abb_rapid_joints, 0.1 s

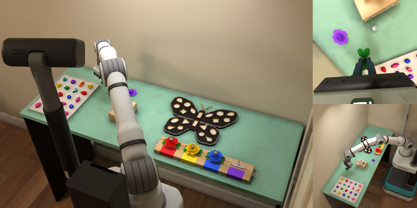R joints -41 60 53 2 63 -28, 614 492 88, 4 8 -100, -93 37 -1, 14. Torso joints 462. Base. Camera -612 -449 1267, 66 36 -66, 44 -90 -5
MoveAbsJ [-41.1,60.1,52.6,1.8,62.5,-28.1], vmax, fine, tool0;
g_MoveTo 13.6;
Set_torso [461.7];
Set_base [0.0,0.0,0.0];

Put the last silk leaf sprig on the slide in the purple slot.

MoveAbsJ [-39.0,52.1,63.5,2.4,60.3,-32.5], vmax, fine, tool0;
g_MoveTo 6.8;
Set_base [-0.2,0.0,0.0];
